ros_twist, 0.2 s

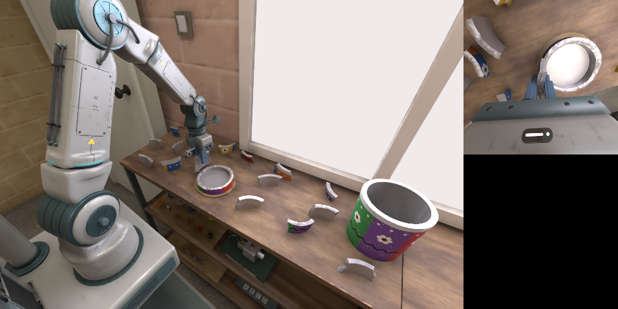R 472 63 72, -2 -6 -100, -18 -98 6, 13. Camera 35 -432 579, 63 50 -60, 61 -80 -2

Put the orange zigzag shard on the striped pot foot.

twist: {linear: {x: 0.001, y: -0.020, z: -0.015}, angular: {x: 0.00, y: 0.00, z: 0.00}}
gripper: {position: 0.000}
